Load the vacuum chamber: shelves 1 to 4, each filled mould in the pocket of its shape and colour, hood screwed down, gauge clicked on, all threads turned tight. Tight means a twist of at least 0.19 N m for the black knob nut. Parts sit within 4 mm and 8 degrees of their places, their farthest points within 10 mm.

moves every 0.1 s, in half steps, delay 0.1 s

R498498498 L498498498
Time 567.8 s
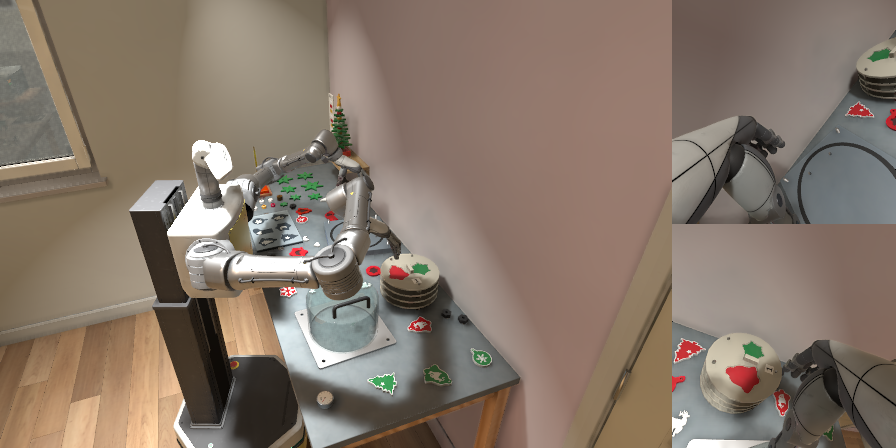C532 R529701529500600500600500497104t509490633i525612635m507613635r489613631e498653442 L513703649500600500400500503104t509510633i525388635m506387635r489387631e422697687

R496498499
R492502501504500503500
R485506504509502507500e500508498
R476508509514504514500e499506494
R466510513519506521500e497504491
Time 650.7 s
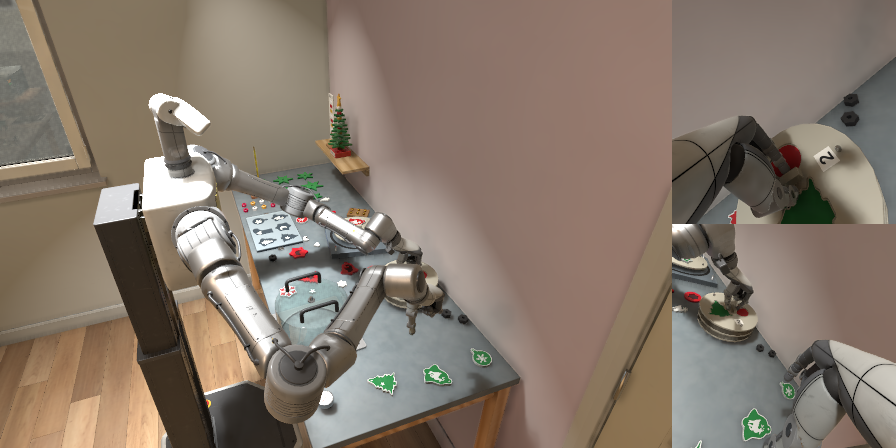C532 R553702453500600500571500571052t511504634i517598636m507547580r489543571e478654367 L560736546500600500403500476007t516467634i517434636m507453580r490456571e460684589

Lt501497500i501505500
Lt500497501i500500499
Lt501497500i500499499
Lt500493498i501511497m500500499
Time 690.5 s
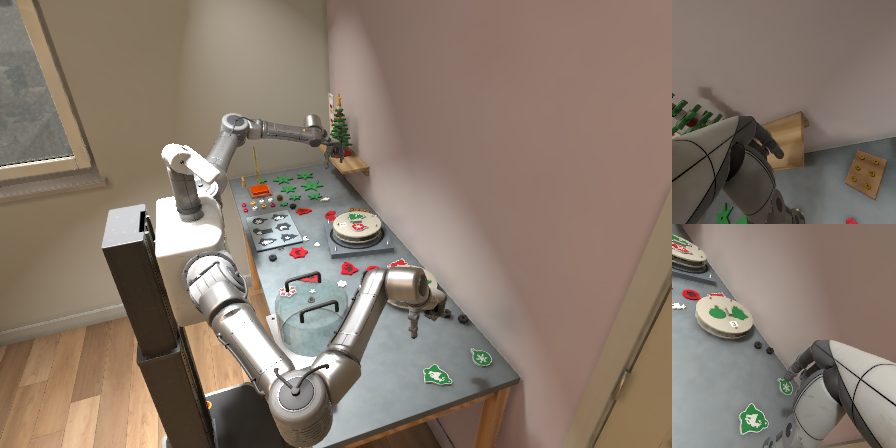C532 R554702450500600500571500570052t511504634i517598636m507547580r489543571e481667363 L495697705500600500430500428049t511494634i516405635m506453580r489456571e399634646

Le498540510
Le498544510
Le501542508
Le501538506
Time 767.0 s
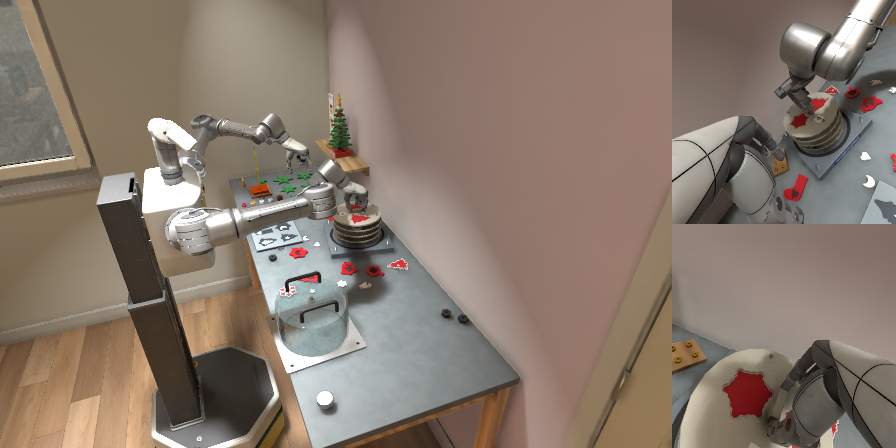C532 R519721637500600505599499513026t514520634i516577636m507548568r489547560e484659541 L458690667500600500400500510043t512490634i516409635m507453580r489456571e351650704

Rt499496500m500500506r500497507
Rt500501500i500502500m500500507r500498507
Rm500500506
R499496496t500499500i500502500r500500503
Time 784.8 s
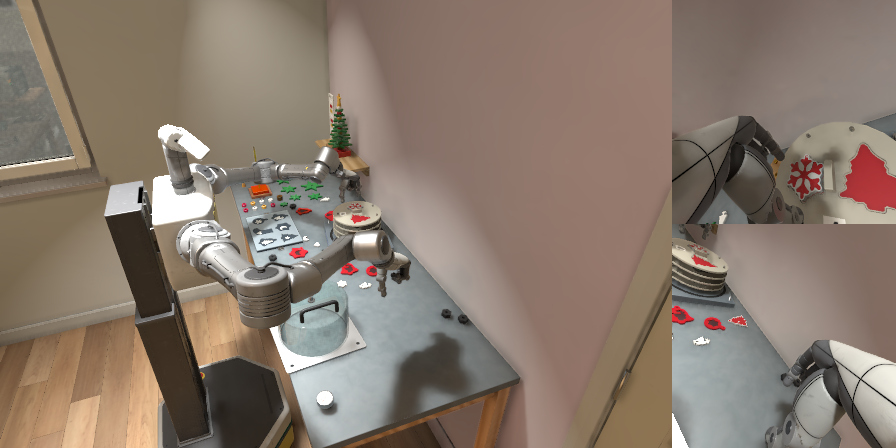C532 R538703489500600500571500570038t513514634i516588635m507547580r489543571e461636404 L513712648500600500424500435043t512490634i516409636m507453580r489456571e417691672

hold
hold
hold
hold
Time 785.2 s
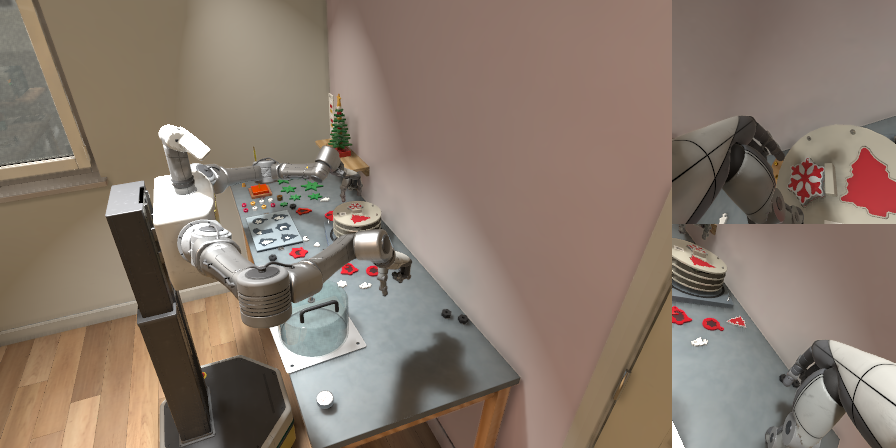C532 R537702489500600500571500570038t513514634i516588635m507547580r489543571e462636405 L513712648500600500424500436043t512490634i516409636m507453580r489456571e419691672

hold
hold
hold
hold
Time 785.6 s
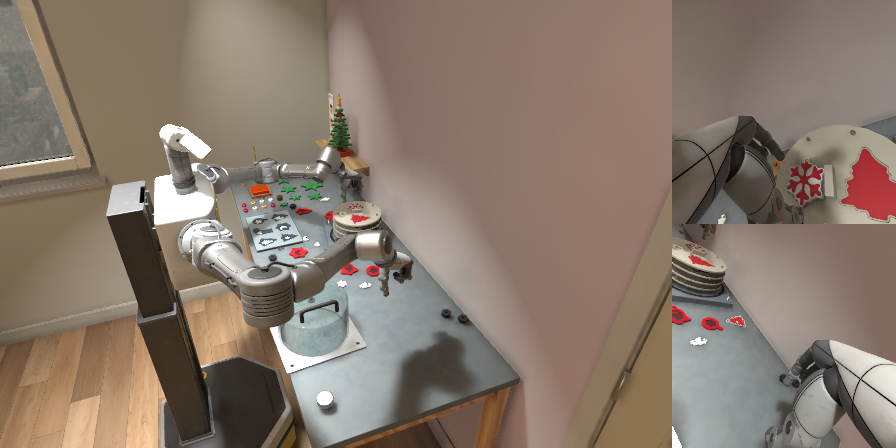C532 R538703489500600500571500570038t513514634i516588635m507547580r489543571e463636405 L514712648500600500424500436043t512490634i516409636m507453580r489456571e419691672

hold
hold
R498494502 L498494500
R498480502e506484503 L498480500e502482498
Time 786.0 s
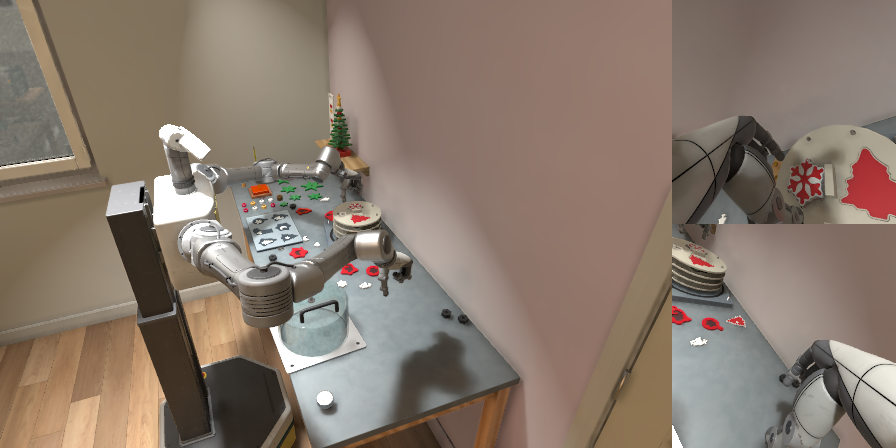C532 R538702489500600500571500570038t513514634i516588635m507547580r489543571e463637405 L514712648500600500424500436043t512490634i516409636m507453580r489456571e419691672

R496462499e506466503 L496462501e502464498
R496448499e506454503 L496448501e502452498
R496444499e506454503 L496446499e504452499
R498446502e505454505 L498448500e505452497
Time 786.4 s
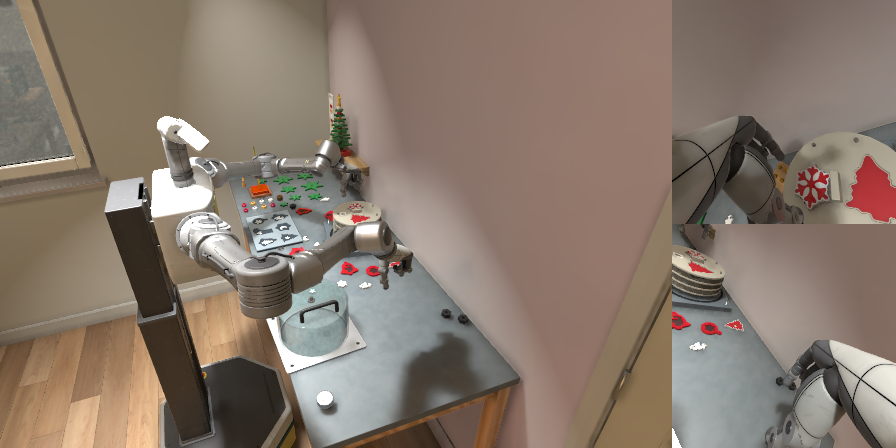C532 R538695489500600500571500570038t513514634i516588635m507547580r489543571e463631405 L513704648500600500424500436043t512490634i516409636m507453580r489456571e419685672

R498458502e508456503 L498460502e502458498
R498476502e508470503 L498476502e500472498
hold
hold
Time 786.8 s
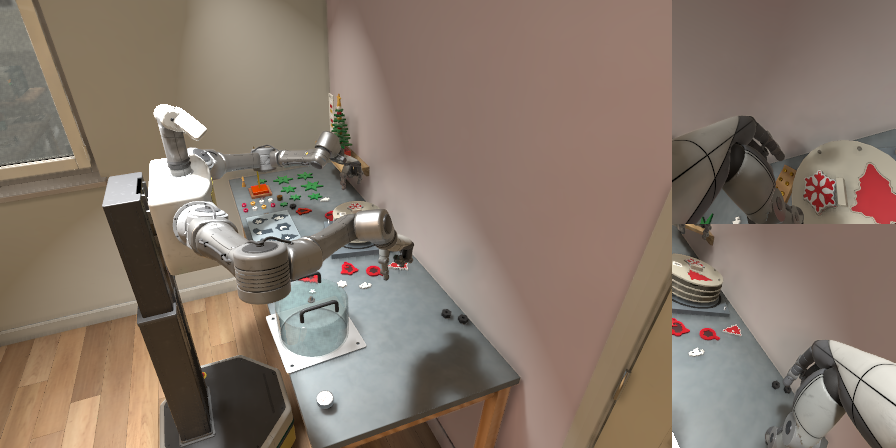C532 R538688489500600500571500570038t513514634i516588635m507547580r489543571e463621405 L513697648500600500424500436043t512490634i516409636m507453580r489456571e419676672

hold
hold
hold
B500495500
B501482500
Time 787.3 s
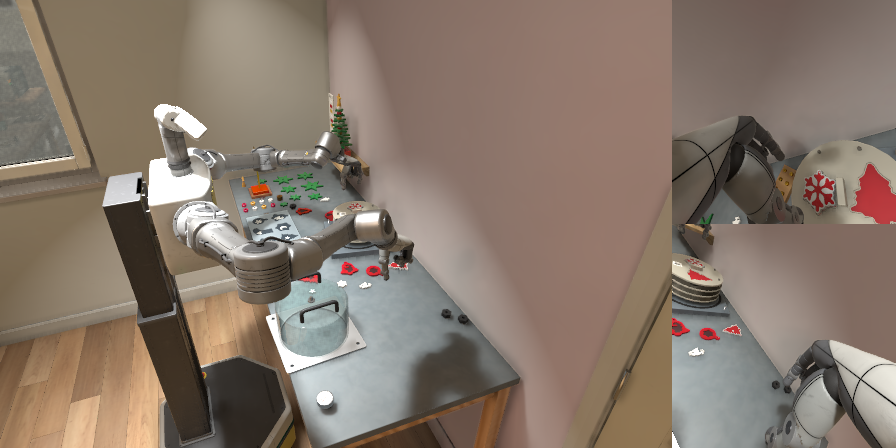C532 R538688489500600500571500570038t513514634i516588635m507547580r489543571e463622404 L514697648500600500424500436043t512490634i516409636m507453580r489456571e419676672

B503467500
B504456500
B504456499
B503466499
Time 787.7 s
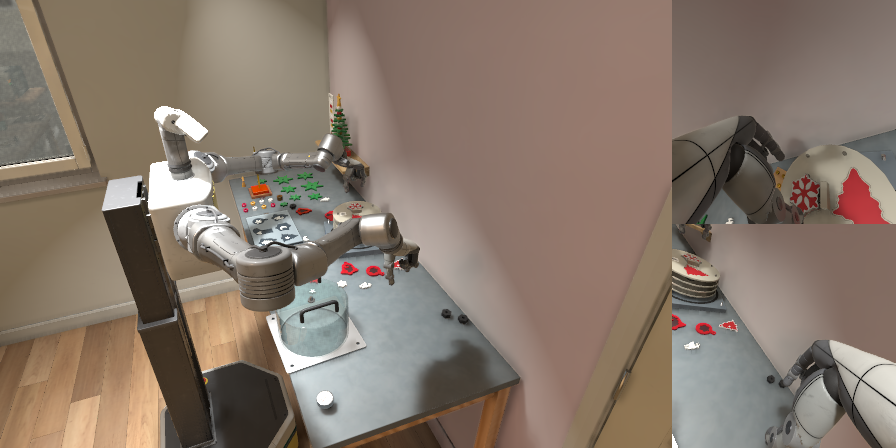C532 R542687480500600500571500570038t513514634i516588635m507547580r489543571e467622395 L518697639500600499424500436043t512490634i516409636m507453580r489456571e424676662

B501483500
hold
hold
hold
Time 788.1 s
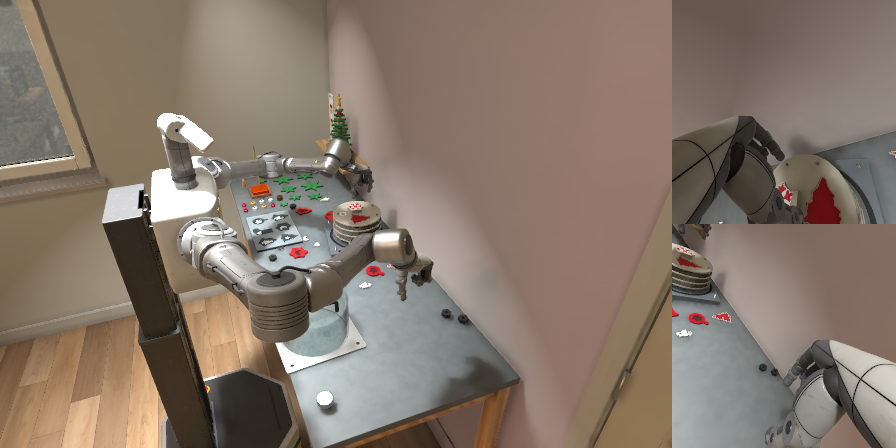C532 R546687471500600500571500570038t513514634i516588635m507547580r489543571e471622387 L522697630500600500424500436043t512490634i516409636m507453580r489456571e426676654

hold
hold
hold
hold
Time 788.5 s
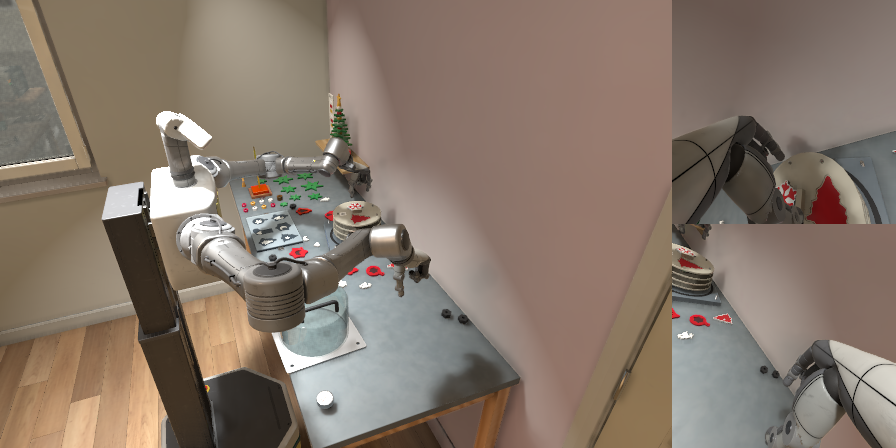C532 R547688470500600500571500570038t513514634i516588635m507547580r489543571e471622386 L522697629500600500423500436043t512490634i516409636m507453580r489456571e427676654

hold
hold
hold
Le501486504
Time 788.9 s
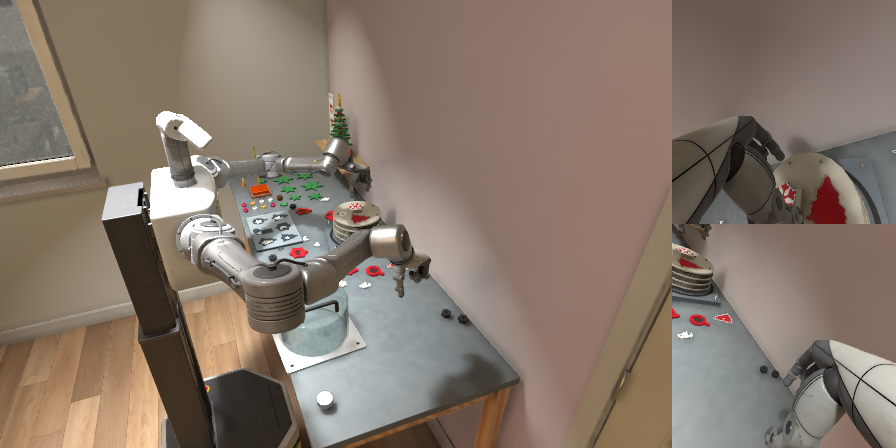C532 R546688471500600500571500570038t513514634i516588635m507547580r489543571e471622386 L522697630500600500424500436043t512490634i516409636m507453580r489456571e427676654

Le495454517
Le490426527
Le492412525
Le495410519
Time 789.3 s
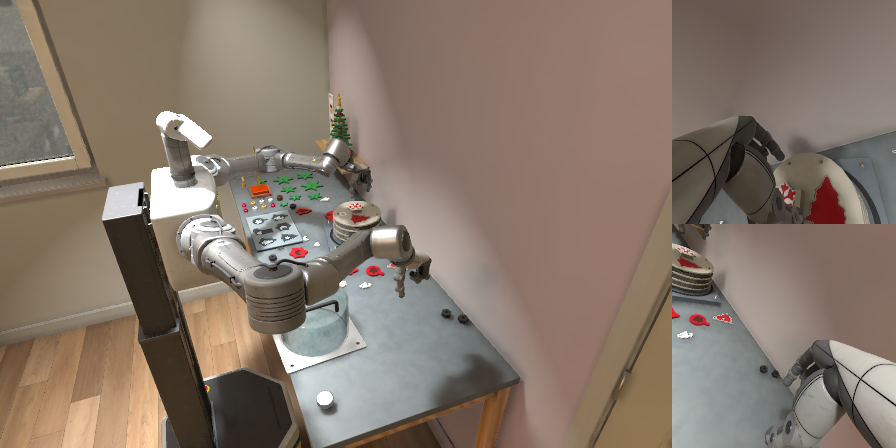C532 R546688471500600500571500570038t513514634i516588635m507547580r489543571e471621386 L522697630500600500424500436043t512490634i516409636m507453580r489456571e426664658

Le496416514
Le499418508
Le499428504
hold
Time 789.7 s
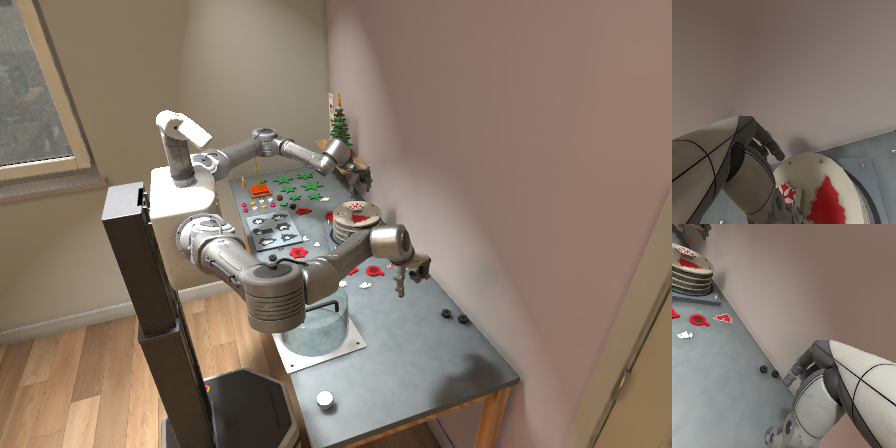C532 R546688471500600500571500570038t513514634i516588635m507547580r489543571e471621386 L522697630500600500424500436043t512490634i516409636m507453580r489456571e425650660

hold
hold
hold
L505508491t499505500i500495500
L515522480500498500500
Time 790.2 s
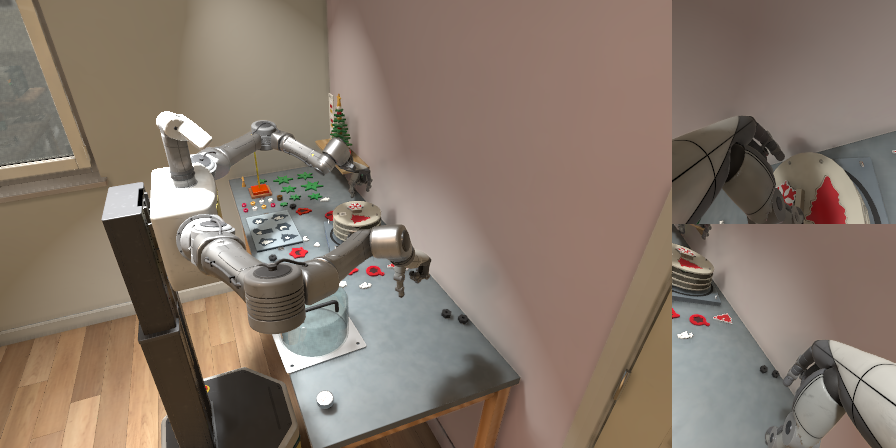C532 R546688471500600500571500570038t513514634i516588635m507547580r489543571e471622386 L522697630500600500424500436043t512490634i516409636m507453580r489456571e425646660

L532544460500496500500
L547564444500494500500e569542456
L557580430500494500500e582552442
L564586423500494498500e586558430
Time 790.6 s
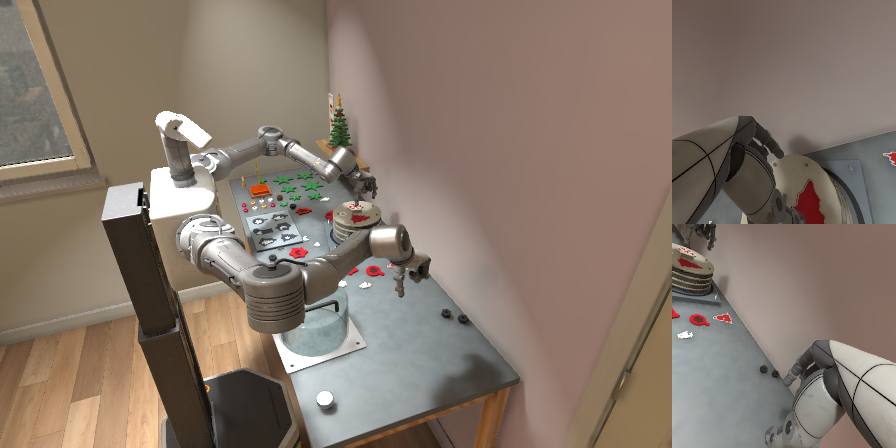C532 R546688471500600500571500570038t513514634i516588635m507547580r489543571e471622386 L528706623499600499425499434050t511495634i516404636m507453580r489456571e433651655

L565592419500494498500
L567592419500494498500
L567590419500494498500
L565590421500494498500e569558395
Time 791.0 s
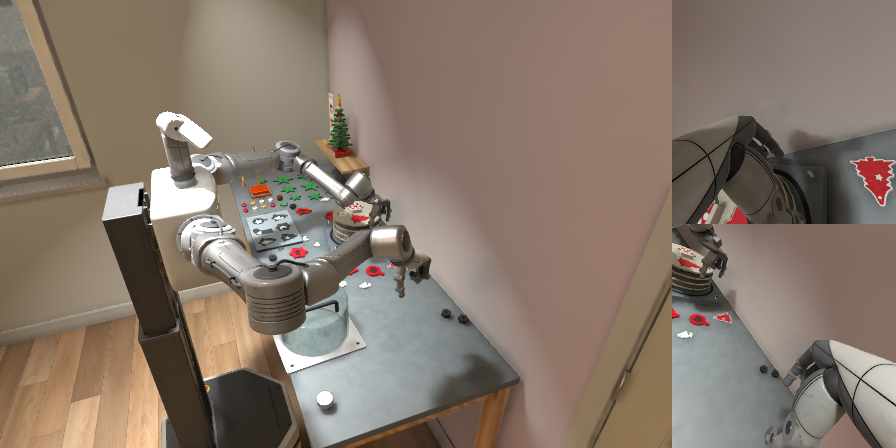C532 R546688470500600500571500570038t513514634i516588635m507547580r489543571e471622386 L544726605499600499429499430050t511495634i516404636m507453580r489456571e453666635

L560584424500494498500e561552392
L555574434501494496500e548546398
L540554451501496496500
L523532471
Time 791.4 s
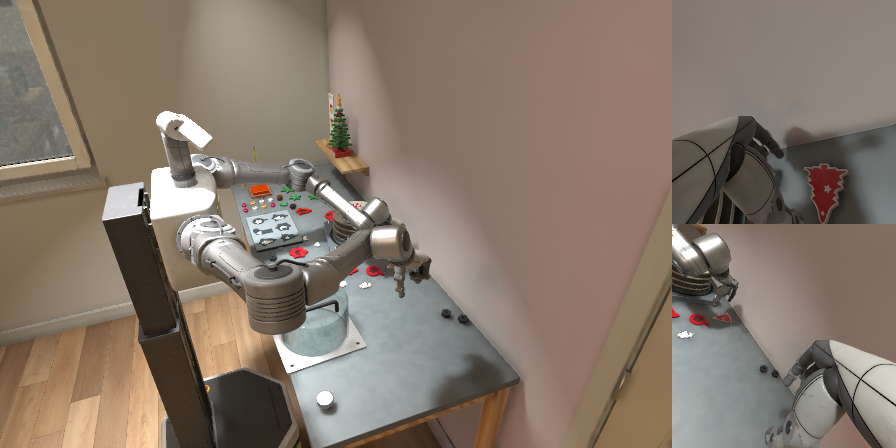C532 R547688470500600500571500570038t513514634i516588635m507547580r489543571e471622386 L555742591499600500431499427050t511495634i516404636m507453580r489456571e462674620

L510512489
L500504498
hold
hold
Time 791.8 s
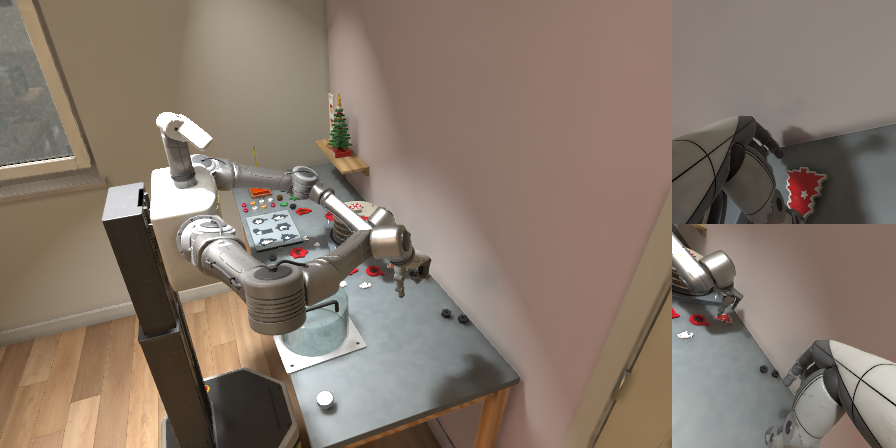C532 R546688471500600500571500570038t513514634i516588635m507547580r489543571e471622386 L558746587500600500432500427050t511495634i516404636m507453580r489456571e464677613

L498512502500494498500
L498526502502490498500
L498536502502490498500
L498536502502492498500t500501500i500501500
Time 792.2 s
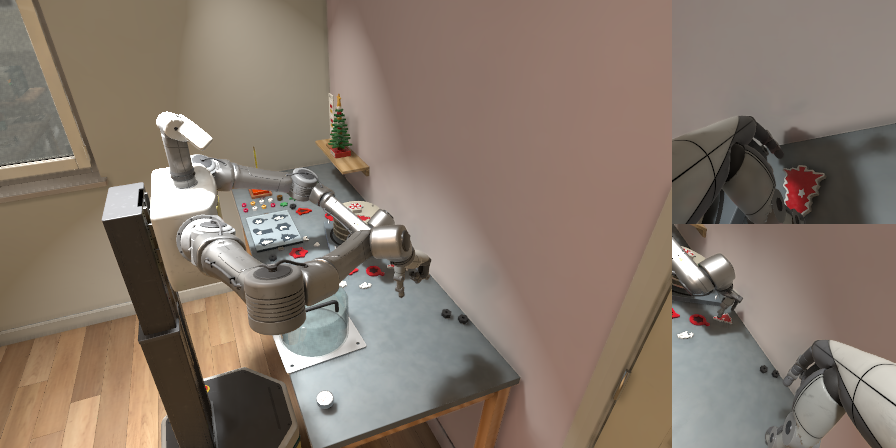C532 R546688470500600500571500570038t513514634i516588635m507547580r489543571e471622386 L559750587500600501435501424050t511495634i516404636m507453580r489456571e464680610

L497532504t500498500i500504500
L498526502
Li500504500
Lt500497500i500504500
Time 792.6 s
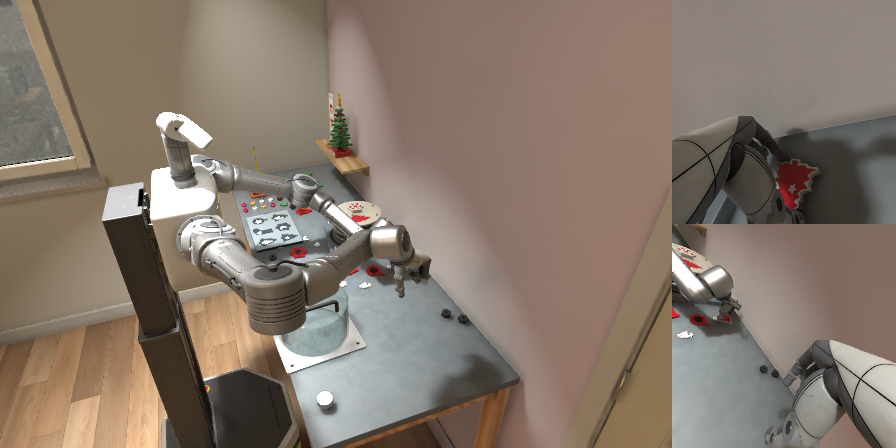C532 R546688470500600500571500570038t513514634i516588635m507547580r489543571e471622386 L559757588501600501437502422047t511494634i516408636m507453580r489456571e464683607

Li500505500
Li500505500
Lt500497500i500505500
Lt500502500i501500500
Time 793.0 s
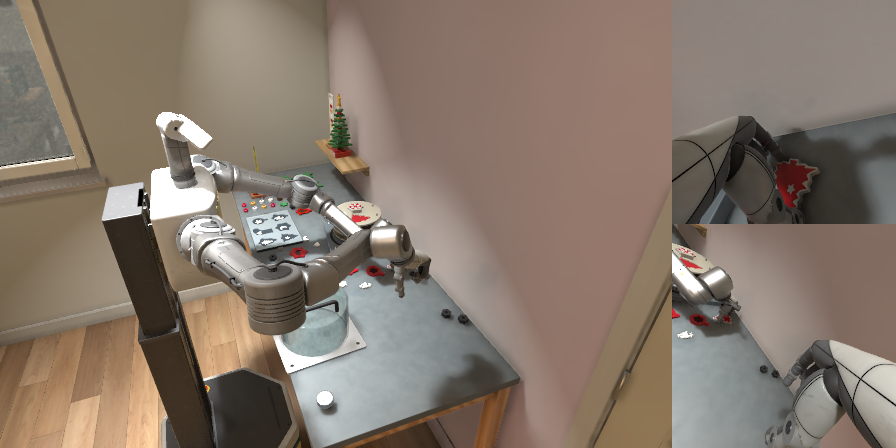C532 R546688470500600500571500570038t513514634i516588635m507547580r489543571e471622386 L559756588501600501437502422043t511493634i516413636m507453580r489456571e464683607

Lt500497500i501504500
L496500501t500495500i501505500m500500497r500500497
Lt500495500
Lt500495500i500505499m500500496r500500497
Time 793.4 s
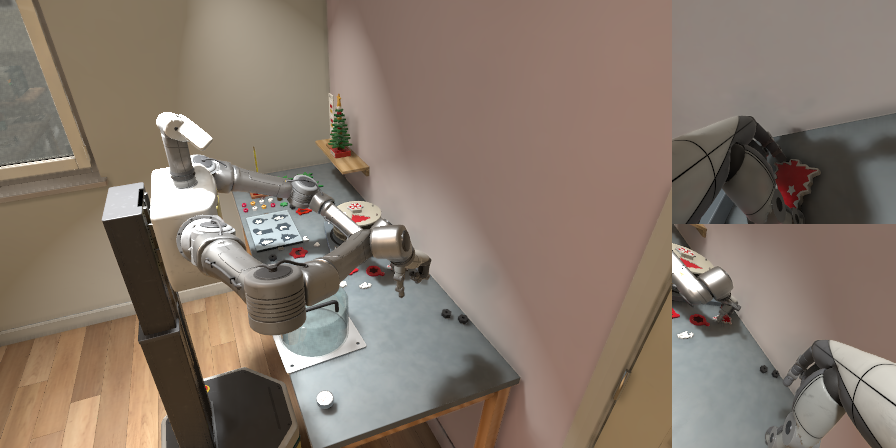C532 R546688470500600500571500570038t513514634i516588635m507547580r489543571e471622386 L559756588501600501437502422043t512492634i517414636m507453577r489456569e464683607

Lt500495500m500500497r500500497
Lt500495500m500500497r500500497
L498496502t500495500m500500497r500499497
L498486502
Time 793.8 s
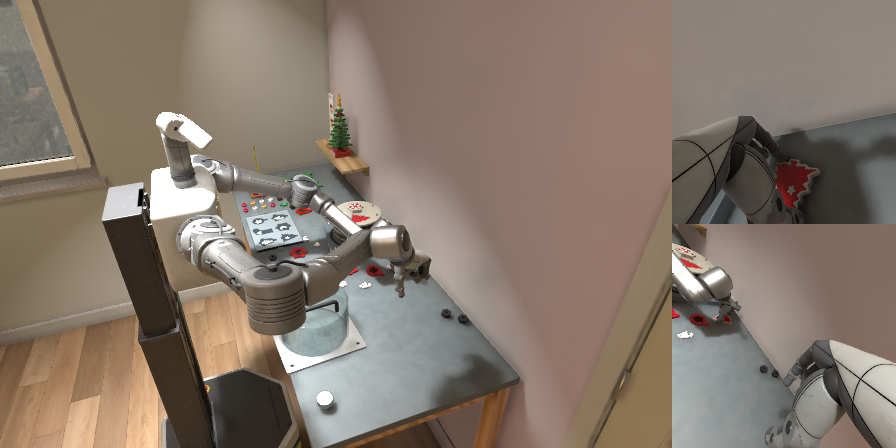C532 R546688470500600500571500570038t513514634i516588635m507547580r489543571e471622386 L559757588501600501437501422043t511493634i517415635m507453574r489456566e464683607

L498470502
L493448505498508500500e502468527
L488434510498520502500e494456550
L477430521498544502500e477450583
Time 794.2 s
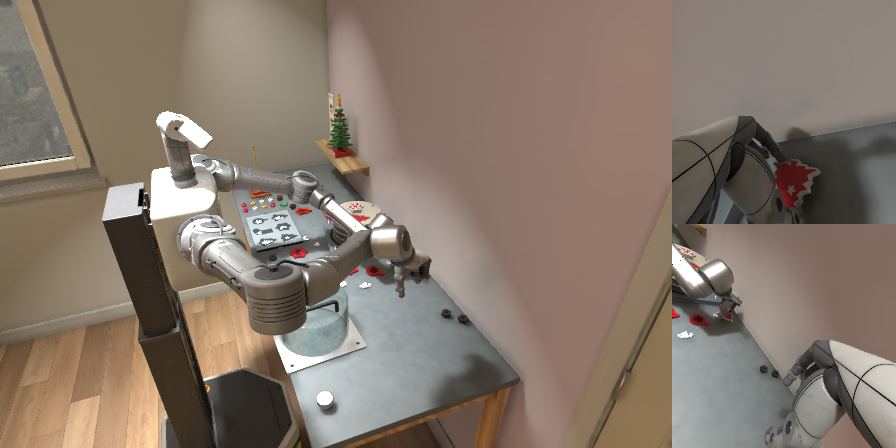C532 R547688470500600500571500570038t513514634i516588635m507547580r489543571e471621386 L558748588501600501433501426043t511493634i516414635m507453572r489455564e463678614

L469430528500566502500
L463430533500578502500
L463428533498582502500
L463428533498582502500e442432588
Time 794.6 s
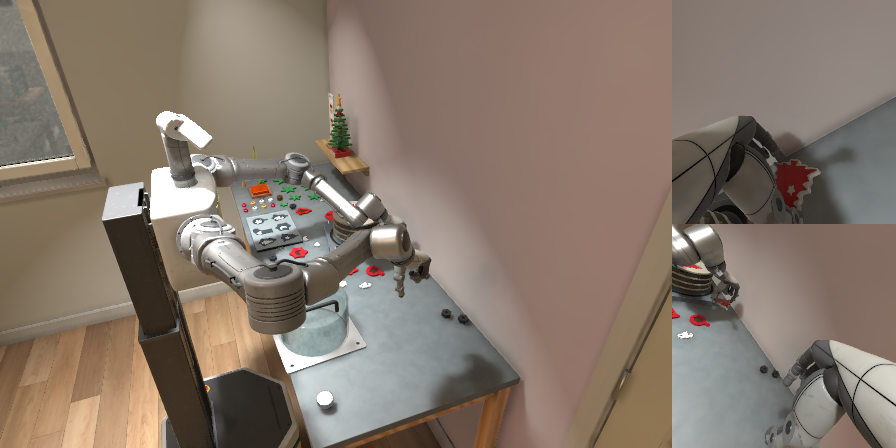C532 R546688471500600500571500570038t513514634i516588635m507547580r489543571e471622386 L552736593500600501408501461042t511493634i516415635m507453572r489455564e456670630

L463426533498582500500e450418573
L462426535498582500500
L462430535498582502500
L464442535498582502500
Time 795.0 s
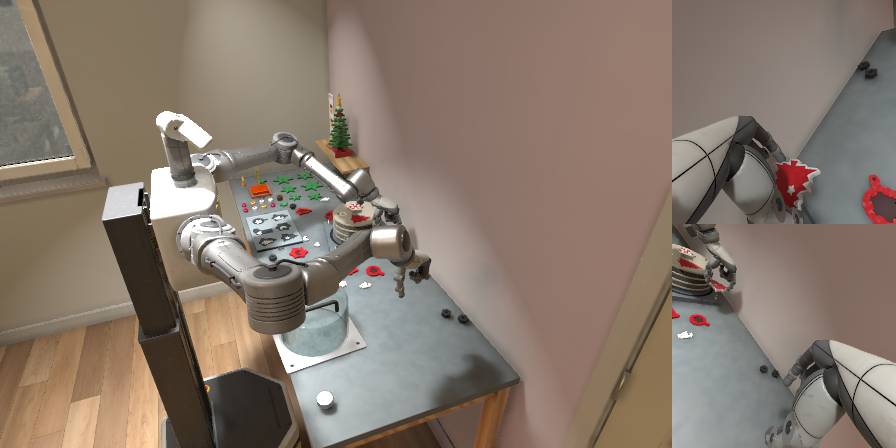C532 R546688470500600500571500570038t513514634i516588635m507547580r489543571e471622386 L545722600500600501401500517042t511493634i516415635m507453572r489455564e445654646

L464456535498582502500
L464472535498582500500
L465484531498582500500
L463492531498582502500
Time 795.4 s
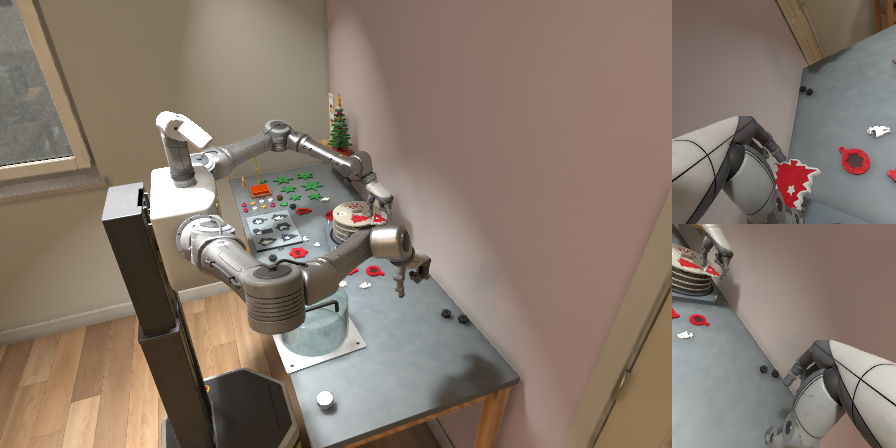C532 R546688470500600500571500570038t513514634i516588635m507547580r489543571e471622386 L538714608501600501431500573042t511493634i516415635m507453572r489455564e439644651

L463494531500582502500
L463494533500584502500
L463494531500582502500
L463496531500582502500t499494500m500499499r500499499e549510457
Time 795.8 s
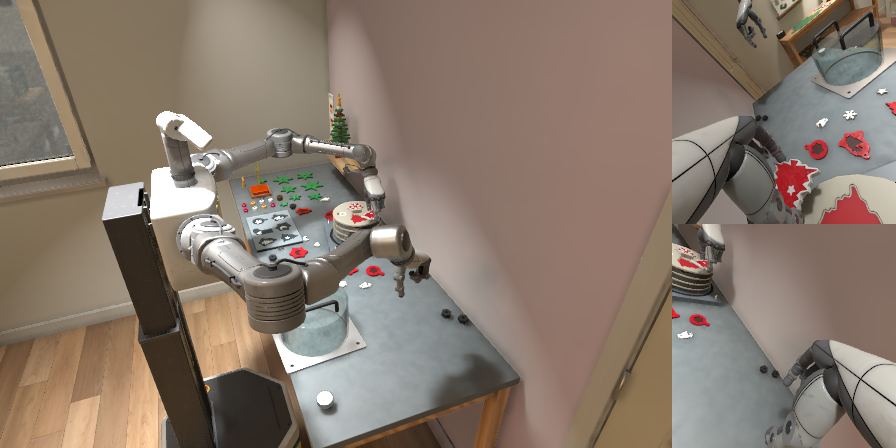C532 R546688471500600500571500570038t513514634i516588635m507547580r489543571e471622386 L532713614501600501475500597042t511493634i516415635m507453572r489455564e442650649

L463496531500582502500t499495500
L463496531500582502500t499495500
L461500530499580504500t499495500
L465506529502576502500t499495500
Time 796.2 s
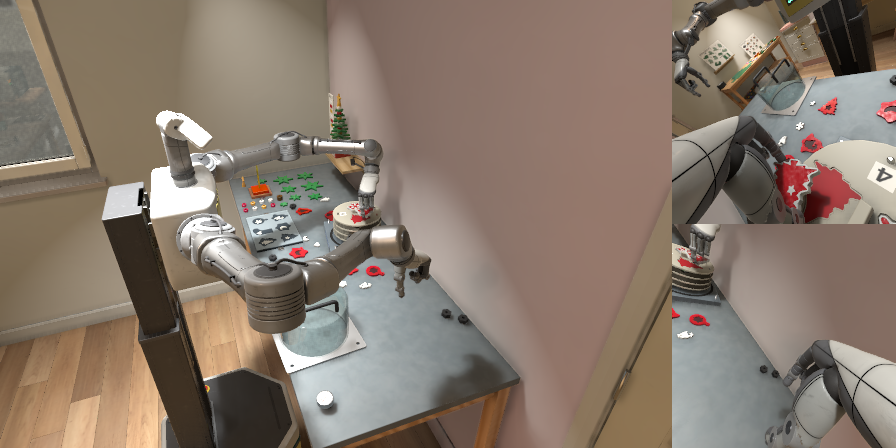C532 R546688471500600500571500570038t513514634i516588635m507547580r489543571e471621386 L525713620501600500531500595043t511493634i516415635m507452572r489454563e449651643

L470510526502568502500t499495500
L477508519502548502500t499495500
L482506511502532502500t499495500e517500478
Lt499495500
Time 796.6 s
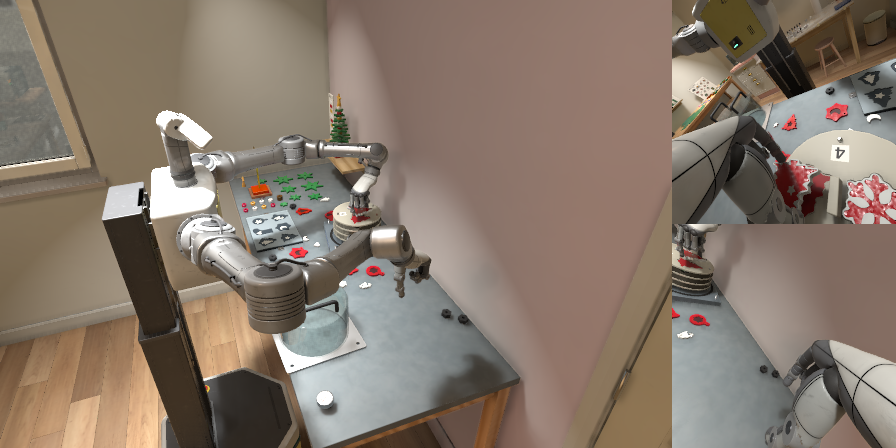C532 R546688470500600500571500570038t513514634i516588635m507547580r489543571e471621386 L520715625501600500568500573043t511493634i516415635m507452572r489454563e454653637

Lt499495500
Lt499495500
Lt499495500
L496500499500502500500t499495500
L492506499t499495500
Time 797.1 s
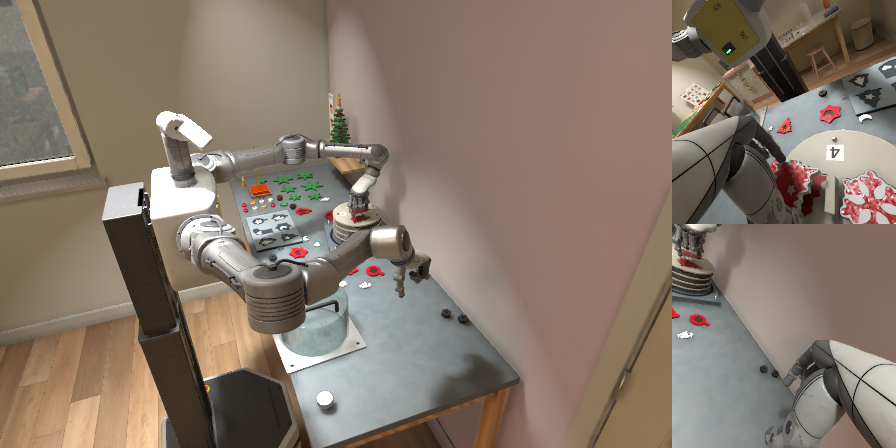C532 R546688470500600500571500570038t513514634i516588635m507547580r489543571e471622386 L519715625500600500570500572043t511493634i516415635m507452572r489454563e455652636

L490512498500502500500t499495500
L492522501t499495500
L494526501t499495500
L496524501t499495500
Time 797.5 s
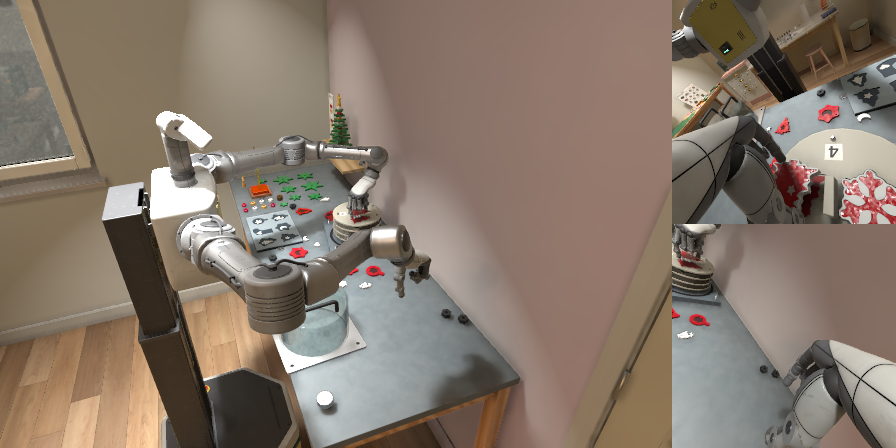C532 R546688470500600500571500570038t513514634i516588635m507547580r489543571e471622386 L518718625500600500570500571043t511493634i516415635m507452572r489454563e454655636

L498516502t499496500i500504500
L496508501t500499500i500501500
L496502499t500501500i500499500
L496500501
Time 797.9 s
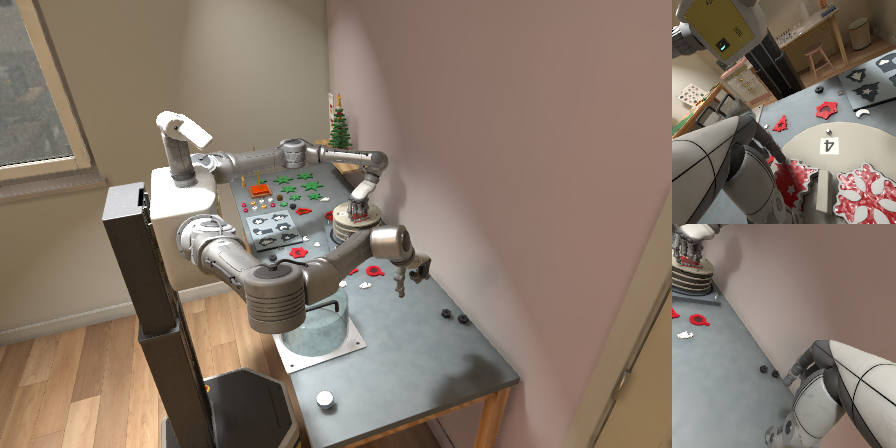C532 R546688470500600500571500570038t513514634i516588635m507547580r489543571e471622386 L518722625500600500571500571044t511493634i516414635m507452572r489454563e454656636

Lt500501500i500499500
Lt500501500i500499500
Lt499503500i500497500
Li500496500m500500501r500501501
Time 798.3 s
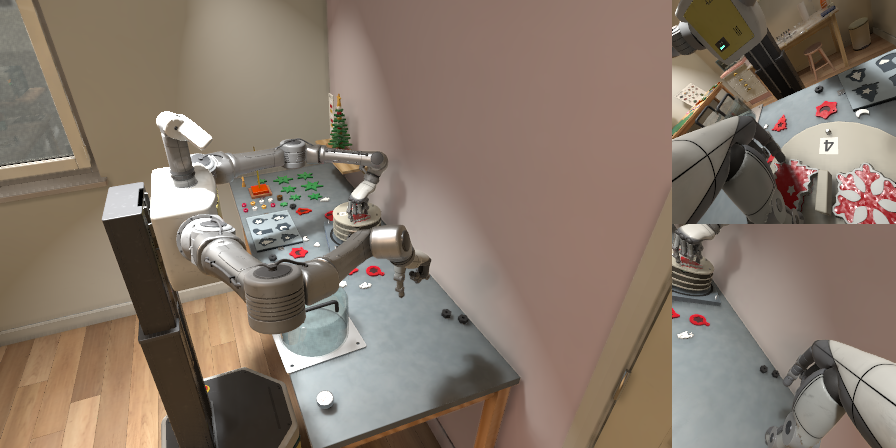C532 R546688470500600500571500570038t513514634i516588635m507547580r489543571e471622386 L518722625500600500570500571046t511494634i516413635m507452572r489454563e455656636

Li500493500m500501505r500501504
L496496499i500494500m500501506r500501505
L496488499t500499500m500500506r500501505
L496474501m500500504r500501504
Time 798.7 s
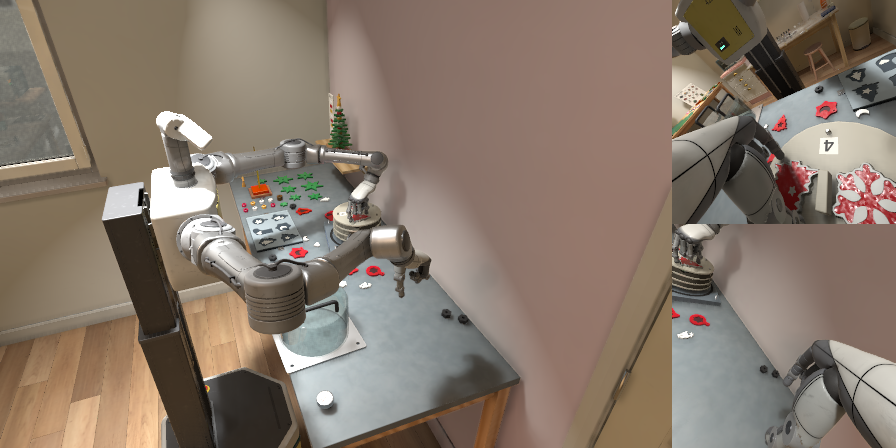C532 R546688470500600500571500570038t513514634i516588635m507547580r489543571e471622386 L518722625500600500570500571051t511497634i516406635m507453576r489456567e454656636

L496456501t500498500
L496442499t500498500e504470499
L496446499e502470498
L496462499e509480493
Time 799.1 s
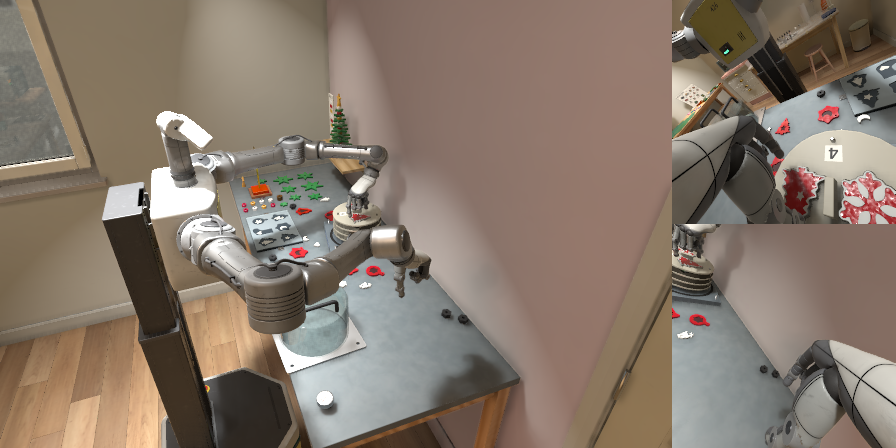C532 R546688471500600500571500570038t513514634i516588635m507547580r489543571e471621386 L518714625500600500571500571050t511495634i516405635m507453580r489457571e454652637

L496482501
hold
hold
hold
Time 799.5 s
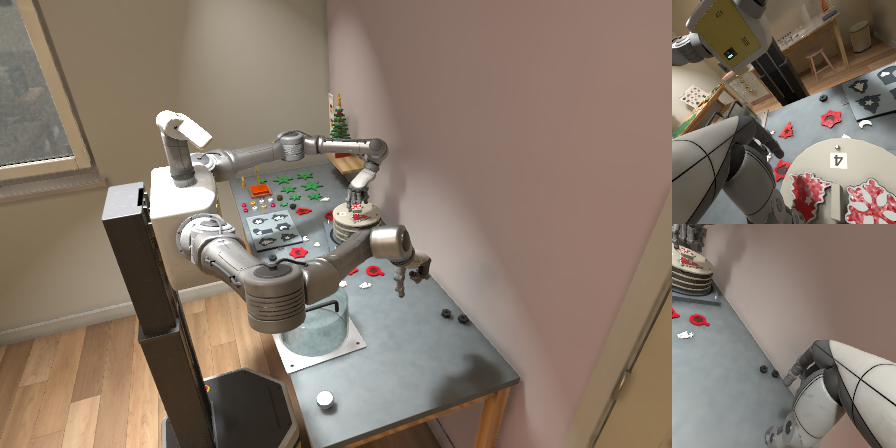C532 R546688470500600500571500570038t513514634i516588635m507547580r489543571e471621386 L518709625500600500570500571049t511494634i516405635m507453580r489457571e454649638

L496498499
Lt500501500i501497501m499500505r500500501
Lt499506500i503492501m499495524r500502514
Lt498512500i506487500m498470547r498489542
Lt498514499i507488499m499443547r497458557
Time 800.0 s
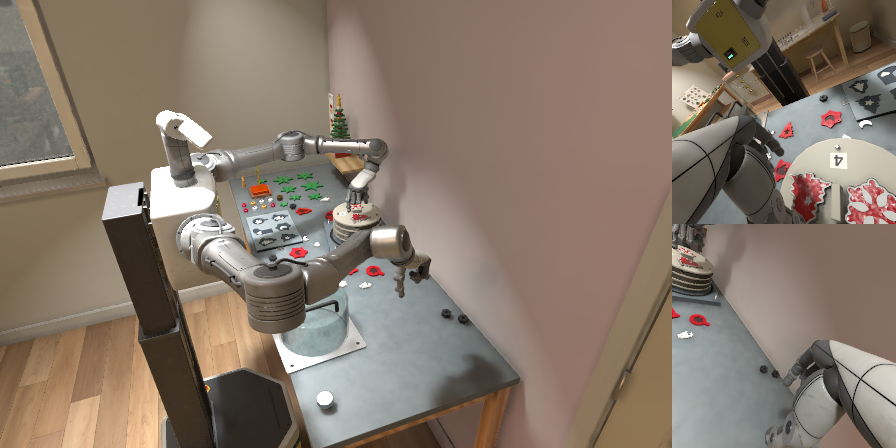C532 R546688470500600500571500570038t513514634i516588635m507547580r489543571e471621386 L518709625500600500570500571063t510501634i519396636m505447607r489458590e454649638

Li505492499m500447528r498432542
Lm502464507r500442517
Li501499500m502484500r502475501
Lr502490498
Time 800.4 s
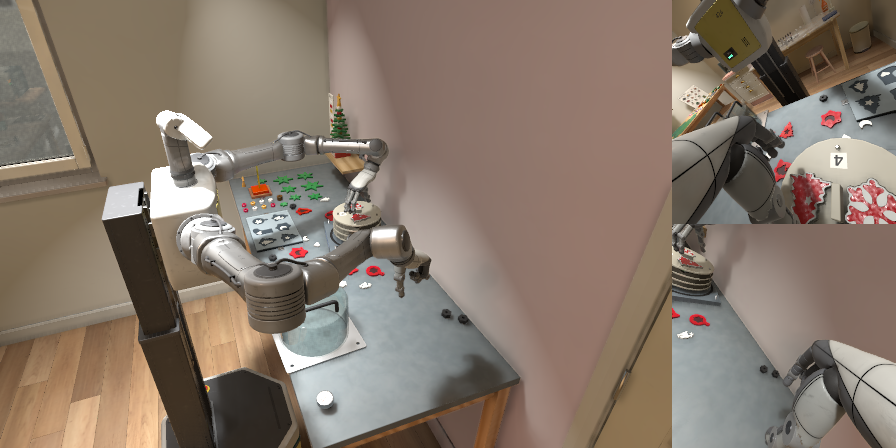C532 R546688470500600500571500570038t513514634i516588635m507547580r489543571e471621386 L518709625500600500570500571104t509510633i524388635m506390635r488391632e454649638

Lr501496499
Rt500497500i501504501m500500504r500500501 Lm500499500
Rt498490501i504512502m499502521r500498514
Rt497482501i505518501m498524544r498511542
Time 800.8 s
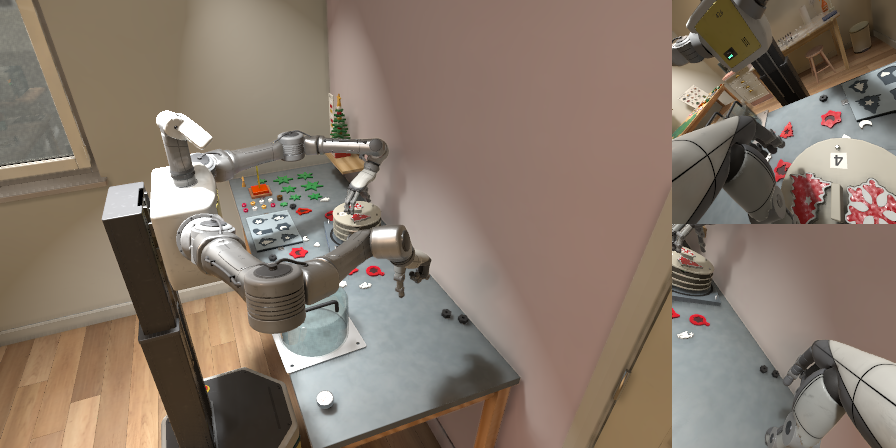C532 R546688470500600500571500570040t512512634i516591636m507547583r489543572e471621386 L518709625500600500570500571104t509510633i525388635m507387635r489387631e454649638

Rt497481499i506516499m500557547r498542557
Rt498487498i506511498m501560530r498568542
Rm502535510r501558516
Ri502503499m501516500r502530500
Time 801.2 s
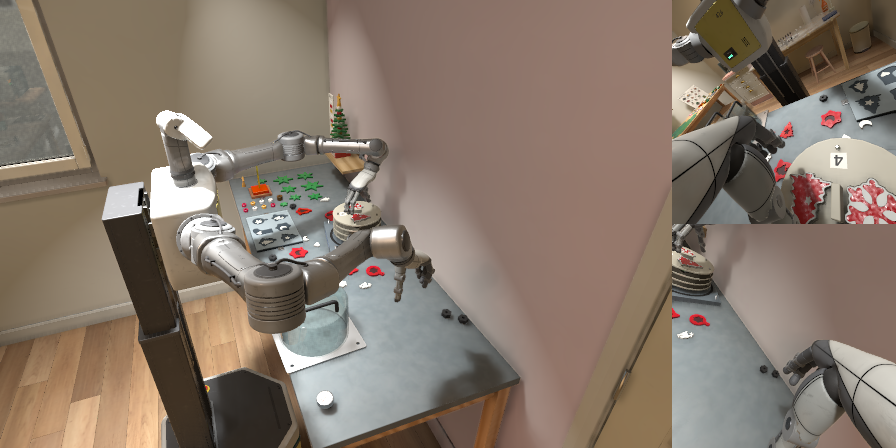C532 R546688470500600500571500570102t509491633i525611635m506606636r487603633e471621386 L518709625500600500570500571104t509510633i525388635m507387635r489387631e454649638

Rm500506500r501510498
R496498501500498500500t500502501i500496501m500498500r500499500 L496496499t500497500i500501500m500502500r500502500
R487502504500492500500t501506501i500493501m500492500r500494500 L496486499t501493501i500505501m500505500r500505500
R476506511500482500500t501509501i500490501m500489500r500490500 L495474491498498500500t501491500i500507500m500508500r500508500e505478497
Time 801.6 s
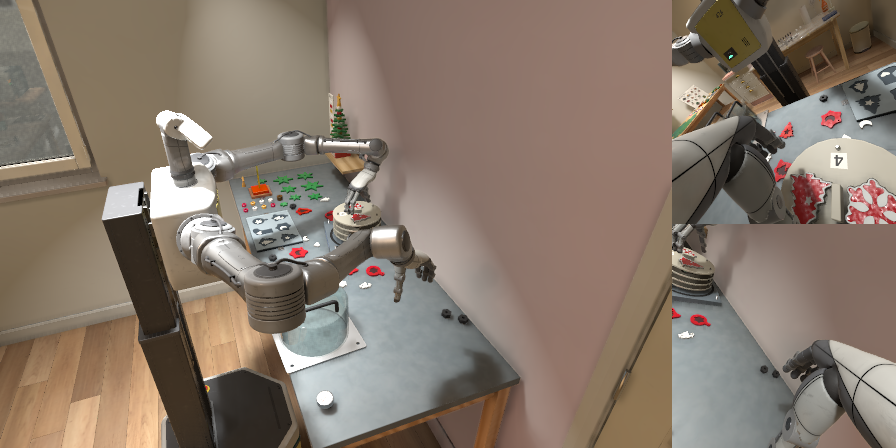C532 R546688471500600500570500572099t509492634i525608636m507607636r488609631e471621386 L518708625500600500571500571099t509506634i525393636m507389635r489389631e453649638

R453516519500464500500t501509500i500490500m500489500r500489500e505504505 L488472462498488500500t502490500i500507499m500510500r500510500e490468511
R433524526500446500500i500490500m500489500r500489500e504502503 L477478426500476500500t502490500m500511500r500511500e476474525
R416532534500432500500i500490500m500489500r500489500e506500503 L469488396500466500500t502490500i500506499m500511500r500511500e469488534
R407536536500424500500t501503499i500490500m500489500r500489500e517508509 L466494379498460500500t502489500i500507500m500511500r500511500e469504532
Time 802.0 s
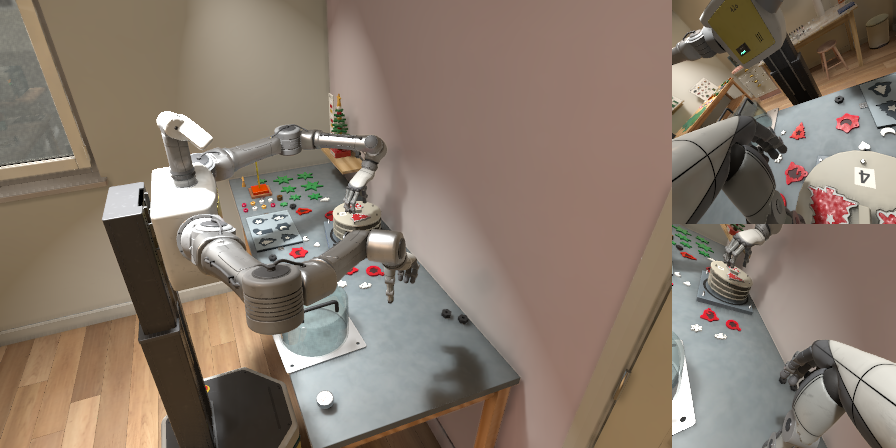C532 R536692474500600500548500588077t511502635i525596636m507594635r489596631e470621386 L516704614500600501562499578078t511495634i524400635m507401635r489401631e451644641

R403538540500420500500t501506500i500490500m500489500r500490500 L465498373498458500500t502489500i500510500m500511500r500511500
R405538540500418502500t501509500i500490500m500489500r500490500 L465498369498456500500t502489500i500510500m500511500r500511500
R409536537500424502500t502510500i500489500m500495500r500489500 L465498369496456499500t502490500i500511500m500511500r500510500
R420530532500434502500t502511500i500494500m500495500r500495500 L465498369496458499500t501492500i500511500m500506500r500505500e495492503
